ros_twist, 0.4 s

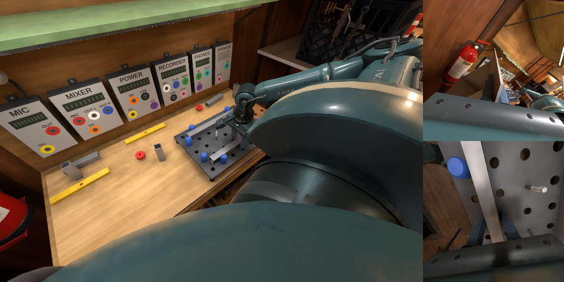R 287 -453 63, 0 0 -100, 99 -17 0, 38. L 294 539 409, 70 -71 -1, -62 -62 48, 3. Base. Head -49 48. Camera 81 -59 551, 44 -50 -74, -75 -66 0

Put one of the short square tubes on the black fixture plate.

right_twist: {linear: {x: 0.025, y: 0.075, z: 0.073}, angular: {x: 0.09, y: 0.03, z: -0.04}}
right_gripper: {position: 0.038}
left_twist: {linear: {x: 0.000, y: 0.000, z: 0.000}, angular: {x: 0.00, y: 0.00, z: 0.00}}
left_gripper: {position: 0.000}
cmd_vel: {linear: {x: 0.000, y: 0.000}, angular: {z: 0.000}}
head: {pan: 0.00, tilt: 0.00}
